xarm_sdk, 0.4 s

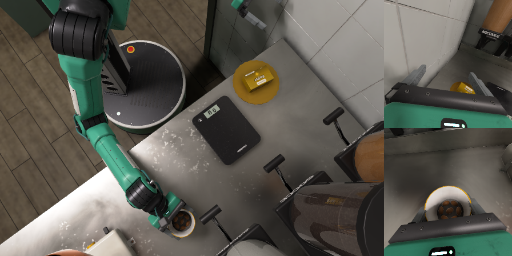R 401 -707 61, 68 -42 -61, -53 -85 0, 83. L 586 11 208, 88 -41 -24, -40 -91 6, 110. Camera 404 -586 1072, -2 20 -98, 99 13 0
right.set_servo_cartesian([401.0, -706.7, 61.2, -179.8, -52.7, -31.9])
right.set_gripper_position(640)
left.set_servo_cartesian([585.9, 10.7, 208.4, 165.1, -75.7, -9.4])
left.set_gripper_position(850)

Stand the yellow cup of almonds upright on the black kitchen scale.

right.set_servo_cartesian([438.1, -611.2, 69.7, -180.0, -52.5, -19.9])
right.set_gripper_position(612)
left.set_servo_cartesian([585.8, 10.8, 208.3, 164.9, -75.7, -9.2])
